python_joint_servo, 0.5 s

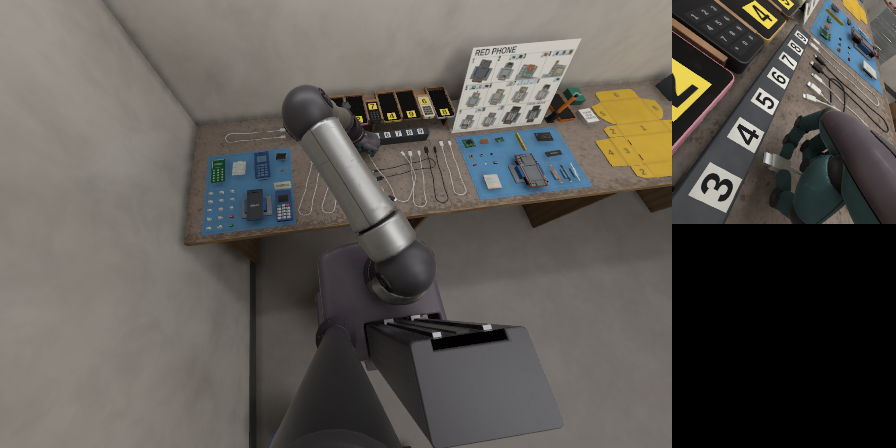R joints -28 70 -35 80 -6 41 108, 602 -65 16, 3 -1 -100, -1 -100 1, 3, tips 17 34 105, 21 59 108, 7 45 63, -10 43 56, -22 42 51. Torso joints 733. Base. Camera -1 147 793, 36 -5 -93, -13 -99 0
arm.servo_j([-0.486, 1.225, -0.617, 1.396, -0.097, 0.721, 1.880])
arm.gripper.move(0.003)
arm.move_thumb(0.017, 0.034, 0.105)
arm.move_index(0.021, 0.059, 0.108)
arm.move_middle(0.007, 0.045, 0.063)
arm.move_ring(-0.010, 0.043, 0.056)
arm.move_little(-0.022, 0.042, 0.051)
torso.move(0.733)
base.move(0.000, 0.000, 0.000)

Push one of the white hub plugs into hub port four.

arm.servo_j([-0.509, 1.364, -0.661, 1.181, -0.108, 1.050, 2.052])
arm.gripper.move(0.000)
arm.move_thumb(0.019, 0.043, 0.102)
arm.move_index(0.021, 0.048, 0.101)
arm.move_middle(0.007, 0.044, 0.063)
arm.move_ring(-0.010, 0.044, 0.055)
arm.move_little(-0.021, 0.041, 0.052)
torso.move(0.735)
